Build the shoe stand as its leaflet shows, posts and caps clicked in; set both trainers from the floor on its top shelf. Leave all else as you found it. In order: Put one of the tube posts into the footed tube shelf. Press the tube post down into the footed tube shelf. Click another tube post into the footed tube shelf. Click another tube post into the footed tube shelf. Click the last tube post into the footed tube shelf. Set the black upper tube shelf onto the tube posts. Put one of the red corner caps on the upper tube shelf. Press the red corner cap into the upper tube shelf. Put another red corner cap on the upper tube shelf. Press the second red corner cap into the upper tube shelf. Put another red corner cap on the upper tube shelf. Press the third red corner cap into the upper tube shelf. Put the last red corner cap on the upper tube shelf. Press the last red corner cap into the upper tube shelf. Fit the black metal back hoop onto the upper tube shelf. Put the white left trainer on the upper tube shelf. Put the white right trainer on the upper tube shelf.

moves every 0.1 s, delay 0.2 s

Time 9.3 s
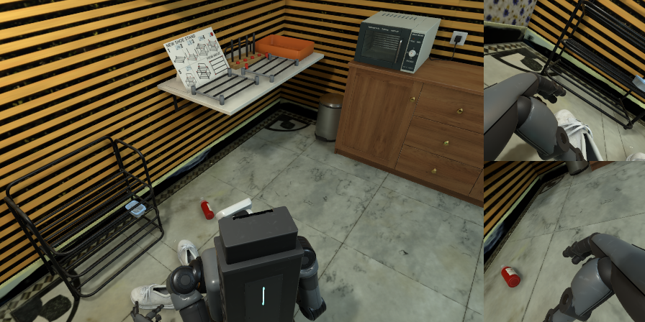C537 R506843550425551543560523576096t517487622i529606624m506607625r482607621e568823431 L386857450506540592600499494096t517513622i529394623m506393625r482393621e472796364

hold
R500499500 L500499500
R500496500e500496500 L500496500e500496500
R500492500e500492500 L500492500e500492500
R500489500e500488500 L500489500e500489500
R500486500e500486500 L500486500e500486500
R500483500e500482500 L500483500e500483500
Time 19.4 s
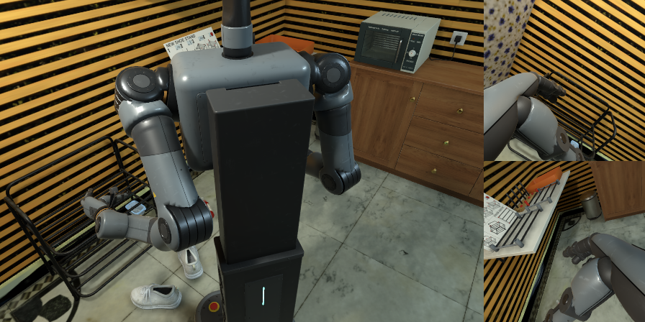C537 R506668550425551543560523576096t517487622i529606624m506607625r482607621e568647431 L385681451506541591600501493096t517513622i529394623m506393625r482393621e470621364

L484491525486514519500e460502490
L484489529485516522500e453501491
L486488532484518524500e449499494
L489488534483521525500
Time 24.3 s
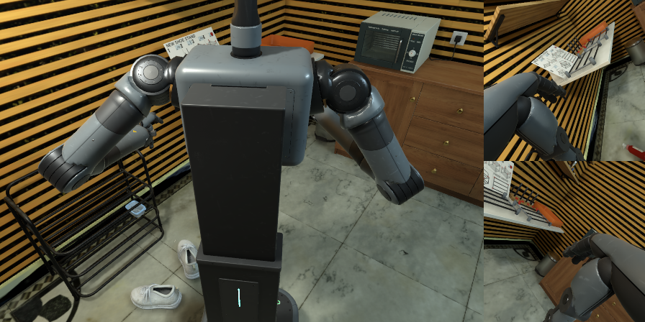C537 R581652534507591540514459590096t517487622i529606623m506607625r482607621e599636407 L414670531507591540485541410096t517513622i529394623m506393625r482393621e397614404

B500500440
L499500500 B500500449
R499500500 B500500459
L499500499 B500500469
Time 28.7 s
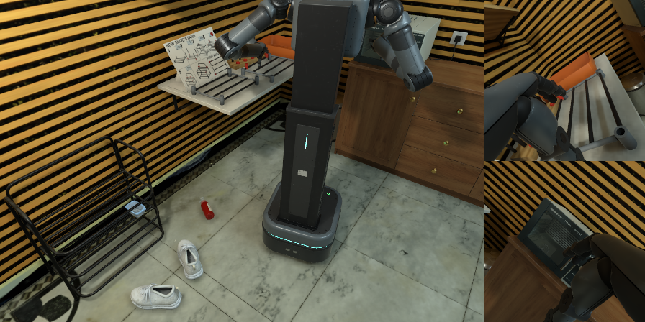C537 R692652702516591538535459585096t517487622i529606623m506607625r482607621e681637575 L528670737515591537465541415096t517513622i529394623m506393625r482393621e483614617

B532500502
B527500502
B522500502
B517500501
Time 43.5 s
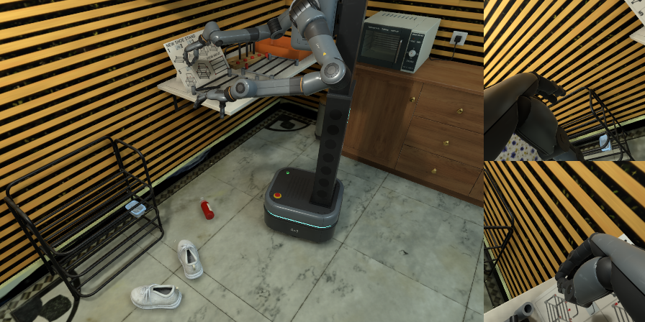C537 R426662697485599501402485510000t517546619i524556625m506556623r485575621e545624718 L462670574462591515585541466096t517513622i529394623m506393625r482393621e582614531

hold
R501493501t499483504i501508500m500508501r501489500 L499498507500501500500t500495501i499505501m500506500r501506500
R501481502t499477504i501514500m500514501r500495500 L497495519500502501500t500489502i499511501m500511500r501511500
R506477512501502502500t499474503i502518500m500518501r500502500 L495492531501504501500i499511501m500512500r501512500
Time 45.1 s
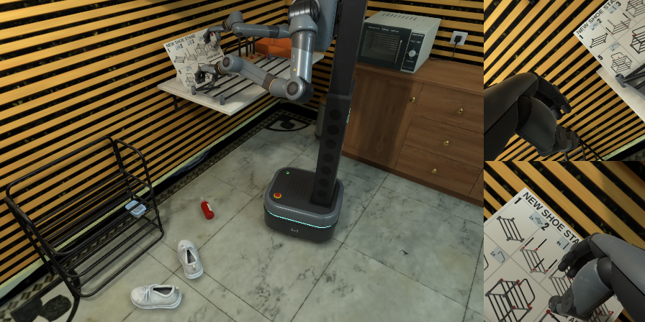C537 R453650747469594517416465540040t517519623i526575624m506575624r485575621e575632738 L453662632465592520574540445029t517477623i525432624m506431625r485431621e554636546

R525497546502510503500 L492511547493505496500t499508503i501493502m500498502
R525497546500510502500 L492511547493505496500m500498501
R525499546499509501500e518494509 L492512547493505496500t499508502
R524500547498509499500e514491511 L492512547493505496500
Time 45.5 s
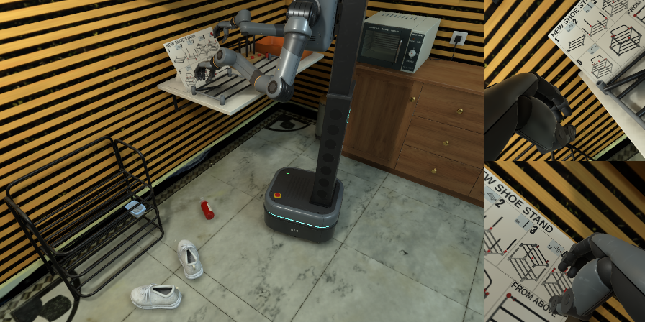C537 R464648767466591524424459551040t517519623i526575624m506575624r485575621e587631742 L449667653472595512571529436018t518469623i525435624m506434624r486432621e537641560

R524501548496510496500e510490511 L492511547493506496500
R524501547494510495500e505488512 L492511547493506497500
R523502547493509493500 L491512547493505497500
R523503547492509492500 L491512547493505496500
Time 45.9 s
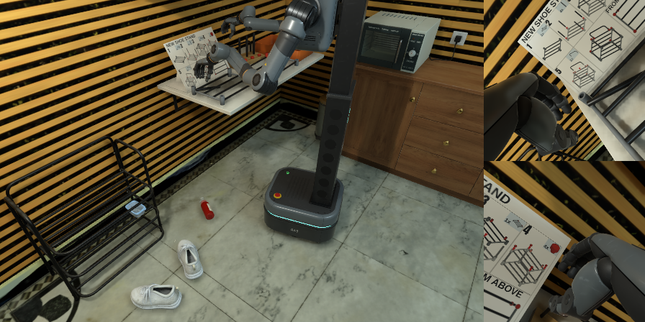C537 R475648788472593524431464563040t517519623i526575624m506575624r485575621e593628747 L446672673479598503567517427026t517475624i525432625m506432625r486432621e522641577

R524503547491509492500 L492511547493505496500
R524504547491509491500 L493515542494504497500e480480543
R523504547491509491500 L495521533495504498500e482479534
R518509536493508493500 L496525519e490487524
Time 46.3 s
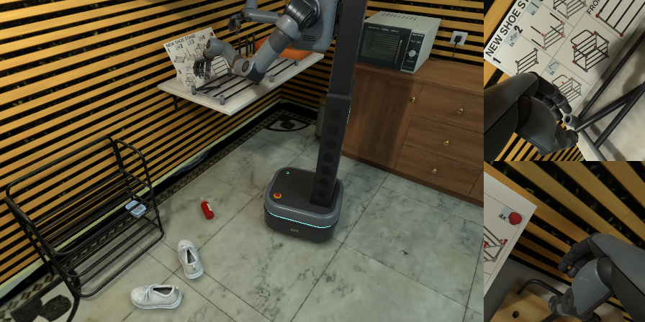C537 R486649809486598514438480576040t517519623i526575624m506575624r485575621e593622752 L442678694485599493561504421026t517475624i525432625m506432625r486432621e511635598

R510518519496504496500 L498525507500501499500
R504519506 L500520500
R501509500
hold
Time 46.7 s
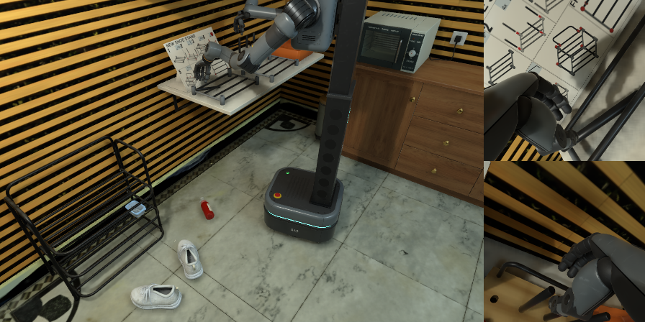C537 R493656822496600505444493582040t517519623i526575624m506575624r485575621e588617755 L441688701487599489559499419026t517475624i525432625m506432625r486432621e507629610

hold
hold
hold
R500500500
R499501500
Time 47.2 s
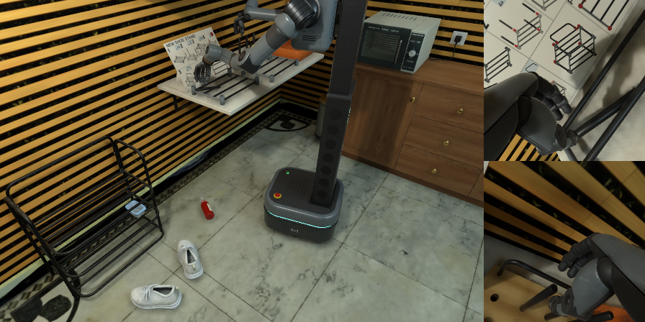C537 R493657822496600506443493582040t517519623i526575624m506575624r485575621e588618755 L441689701487599490559500419026t517475624i525432625m506432625r486432621e507629610

hold
hold
hold
L500509498500499500500
L500517497500498501500
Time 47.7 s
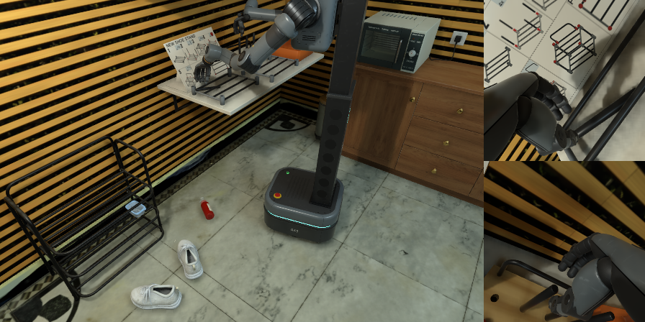C537 R492657822496600506443493582040t517519623i526575624m506575624r485575621e587618754 L441689701487599490559500419026t517475624i525432625m506432625r486432621e507629610

L500518498
L500516499500499500500
L500514499
L500512500
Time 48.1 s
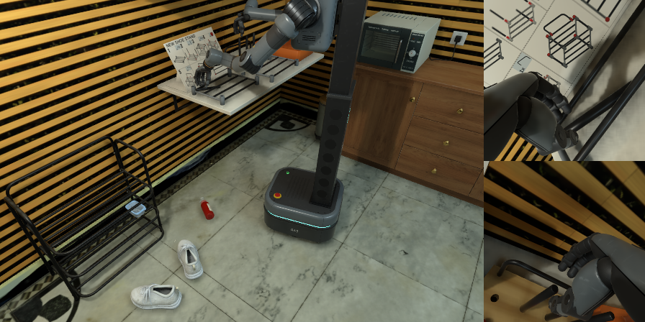C537 R492657822496600506443493582040t517519623i526575624m506575624r485575621e587618754 L441696700486599490561500420026t517475624i525432625m506432625r486432621e509630611

L500507500
hold
hold
Lt500496500i500503500m500503500r500503500
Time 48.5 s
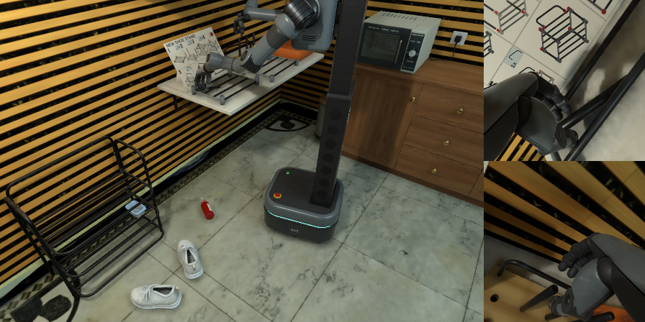C537 R493657822496600506443493582040t517519623i526575624m506575624r485575621e587618754 L441700700486599490561500421025t517474624i525432625m506432625r486432621e510630614

Lt500494500i500505500m500505500r500505500
Li499505500m500505500r500505500
Lt500495500i499506500m500506500r500505500
Lt500496500i499506500m500506500r500505500
Lt500498500i499506500m500506500r500505500
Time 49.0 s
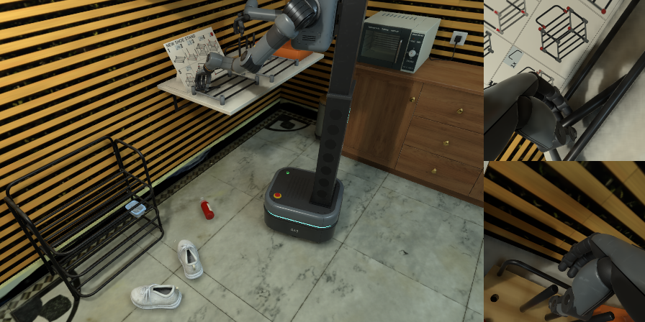C537 R493657822496600506443493582040t517519623i526575624m506575624r485575621e587618754 L441700700486599490561500421015t517469624i525436625m506437625r486437621e510630613

Lt500495499i500502499m500501499r501506500
Lt501487496i500505498m500502498
Lt502478492i499509496m500504497r500503499
Lt502478492i499511496r500504499
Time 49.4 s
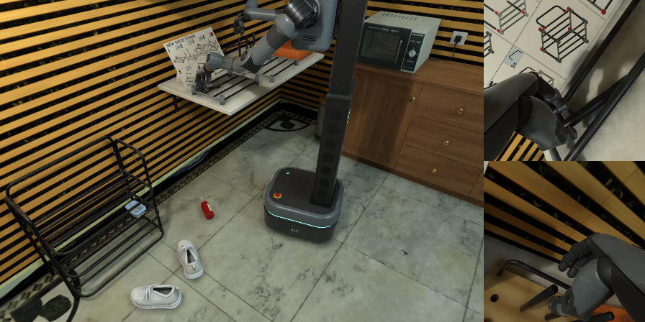C537 R493657822496600506443493582040t517519623i526575624m506575624r485575621e587618754 L441700700486599490561500421012t517469624i525440625m506440625r486442622e510630613

Lt502478492i499513495m500506498
hold
Lr500504498
hold
hold
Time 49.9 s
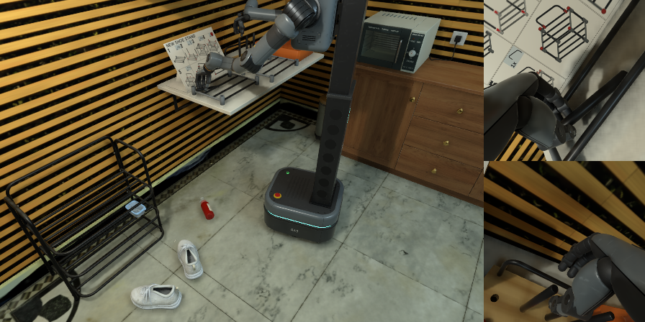C537 R493657822496600506443493582040t517519623i526575624m506575624r485575621e587618754 L441700700486599490561500421010t517467624i525439625m506440625r486442622e510630613

L500500500500497500500
L500500500500494500500
L500499500500492500500
L500498500500491500500
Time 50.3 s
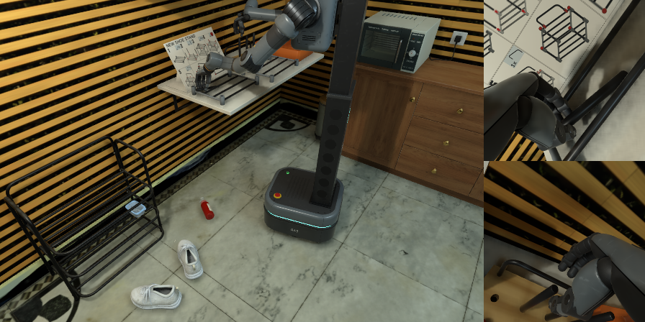C537 R492657822496600506443493582040t517519623i526575624m506575624r485575621e587618754 L441700700487599489562500422010t517467624i525440625m506441625r486442621e510630614

L500496500500490500500
L500493501500490500500
L500488501500492500500
L500482500500495500500
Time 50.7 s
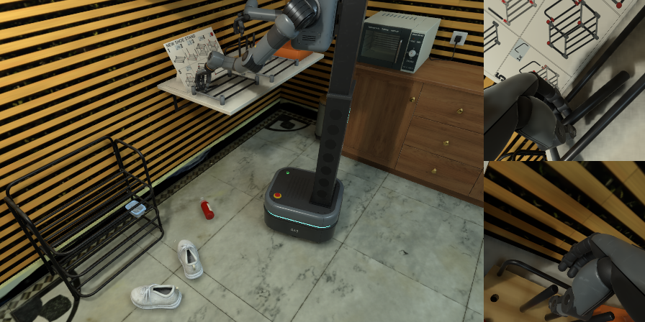C537 R492657822496600506443493582040t517519623i526575624m506575624r485575621e587618754 L441699700488599488572500431010t517467624i525440625m506441625r486442621e512630616

L500476499500497500500
L500475499
L500484500
L500494500
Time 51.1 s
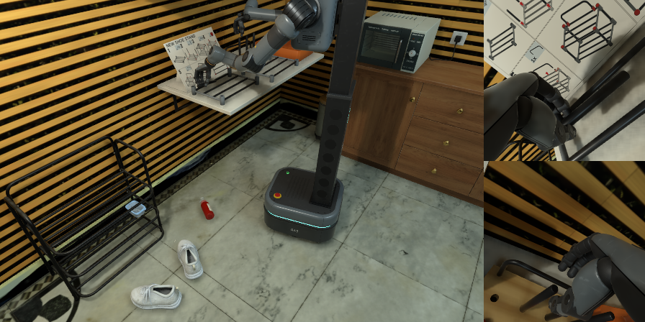C537 R493657822496600506443493582040t517519623i526575624m506575624r485575621e587618754 L441692700489599487578500438010t517467624i525440625m506441625r486442621e511631615

hold
hold
L500487500e493496494
L500474500e490495492
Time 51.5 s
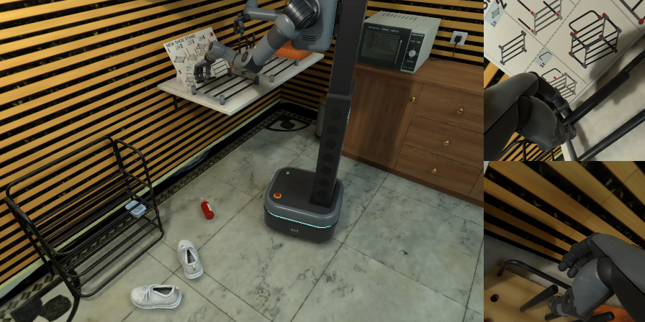C537 R492657822496600506443493582040t517519623i526575624m506575624r485575621e587618754 L441688700490599487578500438010t517467624i525440625m506441625r486442621e511631614

L501468500e492496494
L501466500
L502465499498501502500
L503467496496502504500
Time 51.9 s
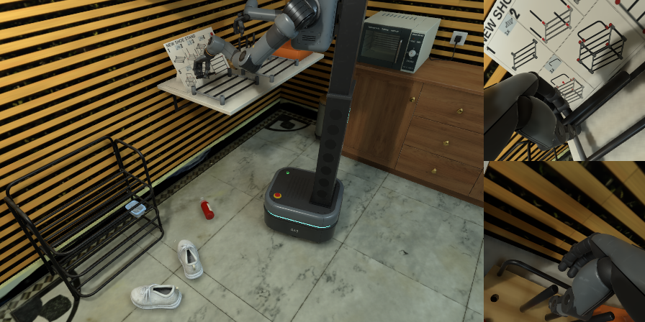C537 R492657822496600506443493582040t517519623i526575624m506575624r485575621e587618754 L441679700489599487578500438010t517467624i525440625m506441625r486442621e508629612

L508472493494503508500
L512478489492504511500
L513485487490505512500
R500499500500501500500 L513490488489506513500
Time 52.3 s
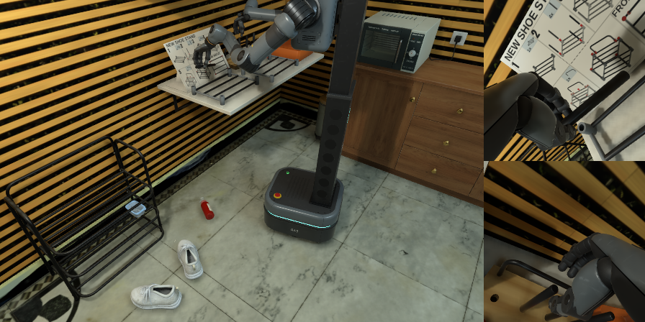C537 R492657822496600506443493582040t517519623i526575624m506575624r485575621e587618754 L442664699482597482576502436010t517467624i525440625m506441625r486442621e506628609

L513494488489506513500
L513496487489506512500
L513497487490505512500
L513497487490505513500
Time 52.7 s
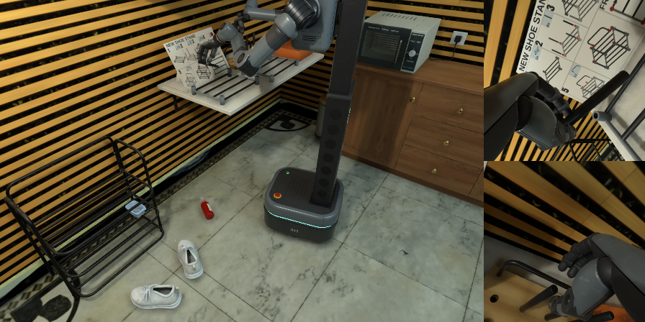C537 R492657822496600506444493583040t517519623i526575624m506575624r485575621e587618754 L447659693462587470570506429010t517467624i525440625m506441625r486442621e506630603

L513497486490505513500e497499486
L513498486489505513500
L513498486489506513500
L513499485490506512500
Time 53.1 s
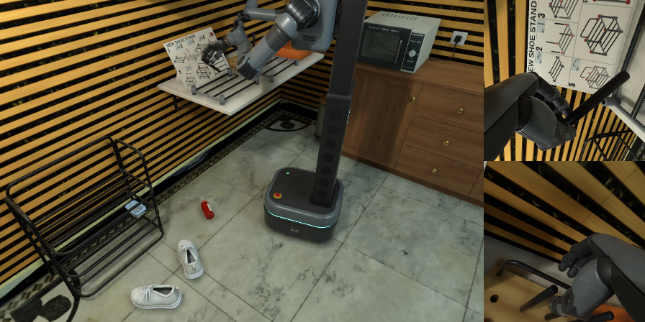C537 R492657822496600506444493583040t517519623i526575624m506575624r485575621e587618754 L453657686443573461562508422010t517467624i525440625m506441625r486442621e506631597

L513500485490505512500
L514500484490505513500
L514500484490505513500
L514501484489505513500
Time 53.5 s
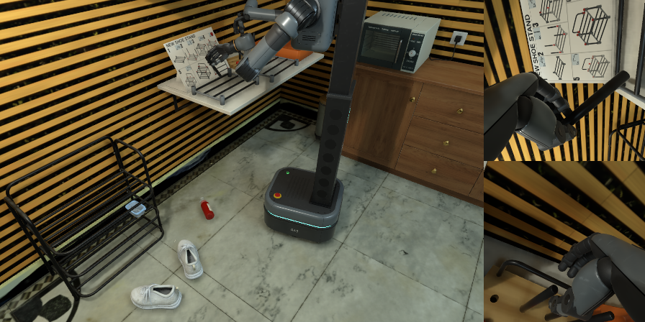C537 R492657822496600506444493583040t517519623i526575624m506575624r485575621e587618754 L458656680427553457554506416010t517467624i525440625m506441625r486442621e505630591

L513502483489505513500t501479492i499512496m500505498
L513503483490505513500
L514503483490505513500e496494487
L514503482490505513500
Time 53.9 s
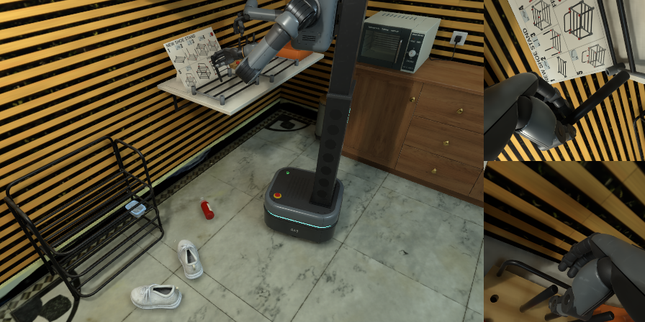C537 R492657822496600506444493583040t517519623i526575624m506575624r485575621e587618754 L464655673415530457546502411010t517467624i525440625m506441625r486442621e505630584

L512506483490505512500
L511512486492504510500
L506517492495502506500
L502520497
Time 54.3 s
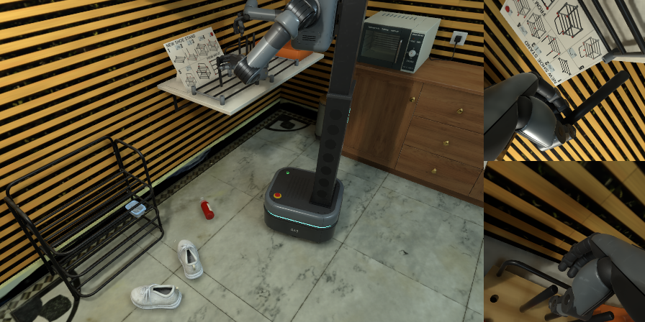C537 R492657822496600506444493583040t517519623i526575624m506575624r485575621e587618754 L469656665408506461539497408010t517467623i525439625m506441625r486442621e504628579

L500513500
hold
hold
L500500499
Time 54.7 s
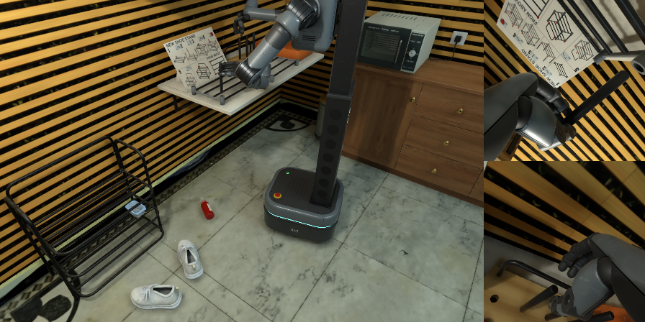C537 R492657822496600506444493583040t517519623i526575624m506575624r485575621e587618754 L471663663407499463537495407010t517467623i525439625m506441625r486442621e506629578

hold
hold
L499501500497500499500
L499502500495500498500
L499501499
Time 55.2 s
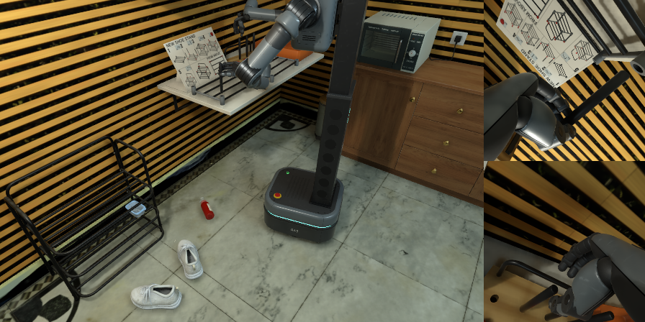C537 R492657822496600506444493583040t517519623i526575624m506575624r485575621e587618754 L471663663407500463537495407010t517467623i525439625m506441625r486442621e506629578

hold
hold
hold
L500505501
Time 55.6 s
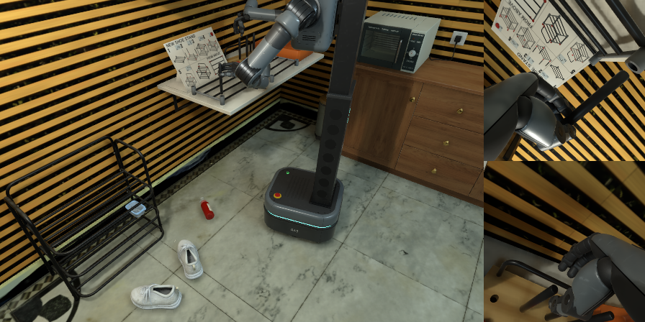C537 R492657822496600506444493583040t517519623i526575624m506575624r485575621e587618754 L470664663407500463537490408010t517467623i525439625m506441625r486442621e505629578

L500510501
L500511500
L500510500
L500511500
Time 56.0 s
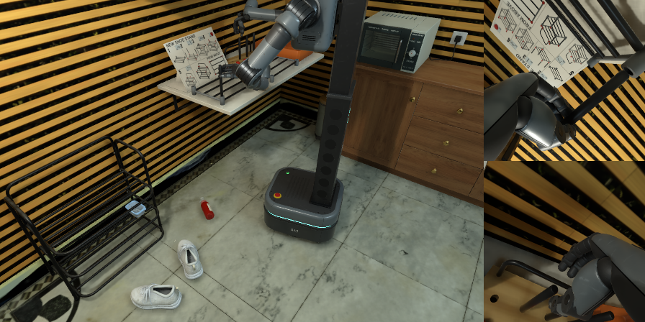C537 R492657822496600506444493583040t517519623i526575624m506575624r485575621e587618754 L470666663407500463537490408010t517467623i525439625m506441625r486442621e506630579

L501512500
L500508500
L500503500
hold
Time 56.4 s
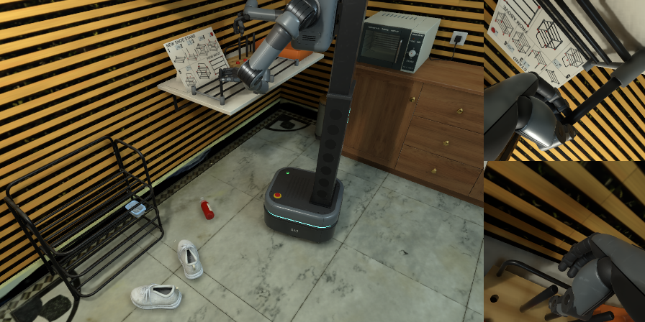C537 R492657822496600506444493583040t517519623i526575624m506575624r485575621e587618754 L470671663407500463537490408010t517467623i525439625m506441625r486442621e508631580

hold
Lt500484495i499510497m500503499r500503499
Lt500495499i500503499m500501500r500501500
Lt500501500i500499500m500499500r500499500
Lt500501500m500499500r500499500
Lt500501500i500498500m500498500r500498500
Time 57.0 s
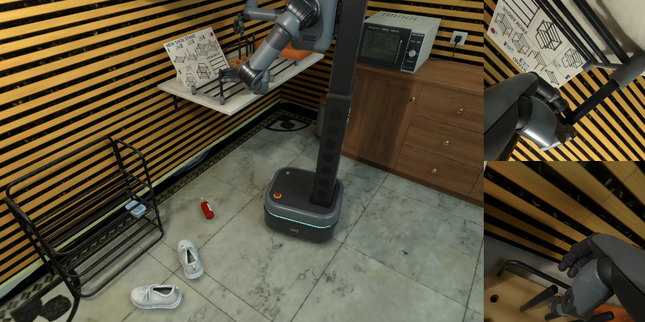C537 R492657822496600506444493583040t517519623i526575624m506575624r485575621e587618754 L470672663407500463537490408011t517468624i525439625m506440625r486442622e508632580

Lt500502500i500498500m500497500r500497500
Lt500505500i501494500m500494500r499493500
Lt500510500i501490500m500489500r499489499
Lt500511500i501490500m500489500r499488499
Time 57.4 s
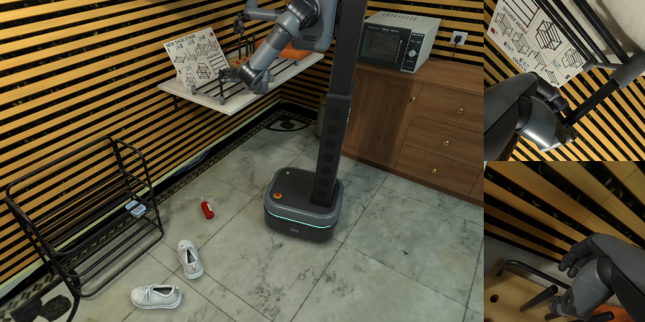C537 R492657822496600506444493583040t517519623i526575624m506575624r485575621e587618754 L470672663407500463537490408016t517470624i525436625m506437625r486439622e508632580

Lr499490500
hold
hold
hold
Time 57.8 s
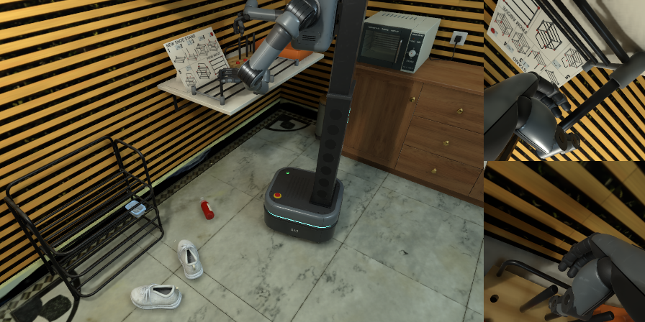C537 R492657822496600506444493583040t517519623i526575624m506575624r485575621e587618754 L470672663407500463537490408038t517481624i526426625m506426625r485426621e508632580

hold
L501499501
L508495503e498499503
L515490506
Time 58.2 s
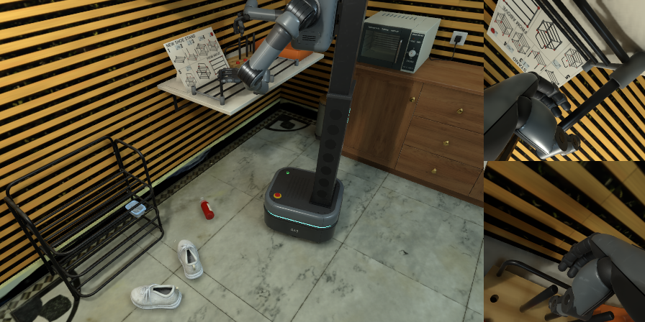C537 R492657822496600506444493583040t517519623i526575624m506575624r485575621e587618754 L470672663407500463537490408039t517481624i526425625m506425625r485425621e508632580

L515482506
L512475505
L507467502
L502463500500500499500
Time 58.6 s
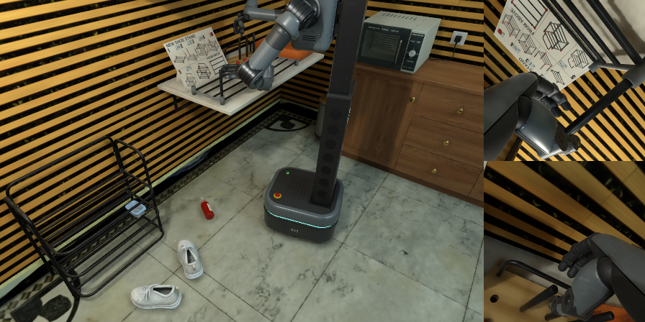C537 R492657822496600506444493583040t517519623i526575624m506575624r485575621e587618754 L476666666407500463537490408039t517481624i526425625m506425625r485425621e508632581

L499470500502502494500e491489491
L498480499504503490500
L498487499506504487500
L498493499506505485500
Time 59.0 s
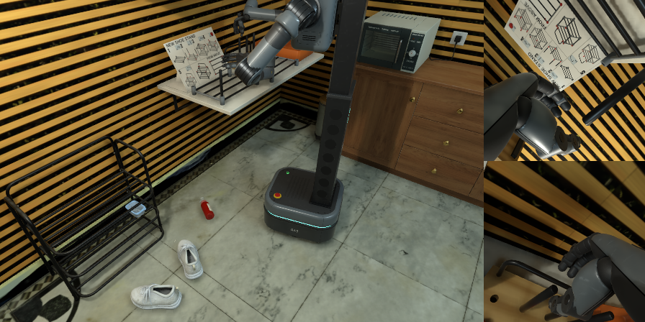C537 R492657822496600506444493583040t517519623i526575624m506575624r485575621e587618754 L477652666407507465534490407039t517481624i526425625m506425625r485425621e505628579

L498496499506505484500
L498496498507505483500
L498497498507505483500
L497497499507505484500
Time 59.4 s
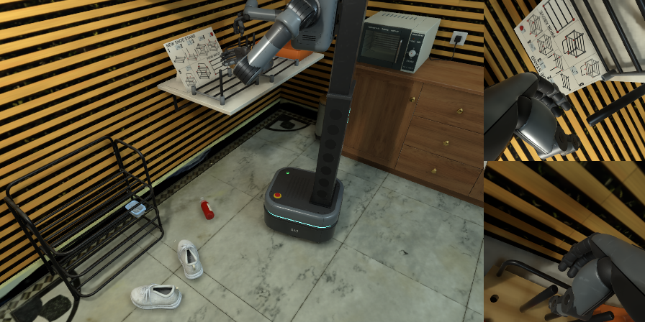C537 R492657822496600506444493583040t517519623i526575624m506575624r485575621e587617754 L476650666409531474525492404039t517481624i526425625m506425625r485425621e504625571

L497497499507505484500
L497497498506505483500
L496498498506505483500e497482481
L496498498507505484500e497481481
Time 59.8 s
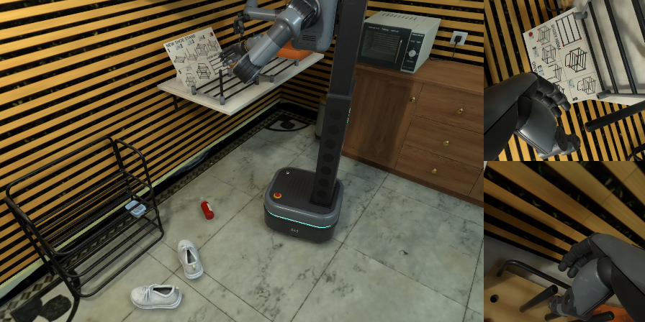C537 R492657822496600506444493583040t517519623i526575624m506575624r485575621e587618754 L475650666418556485516497401039t517481624i526425625m506425625r485425621e503620562

L496498498507505484500
L496498498507505483500
L496499498507505483500
L496499499506505484500
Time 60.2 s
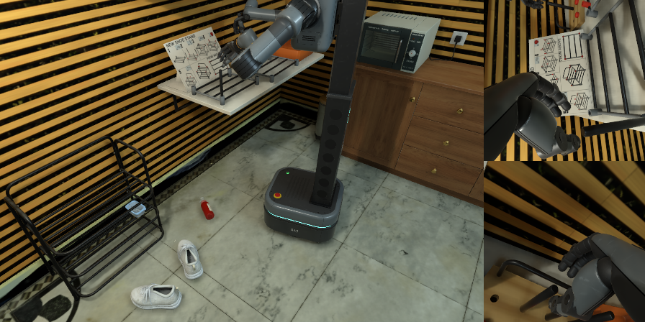C537 R492657822496600506444493583040t517519623i526575624m506575624r485575621e587618754 L474650665434575498508504400039t517481624i526425625m506425625r485425621e503612554

L495499499506505484500
L495499498507505483500
L496499498507505483500
L495499498507505483500
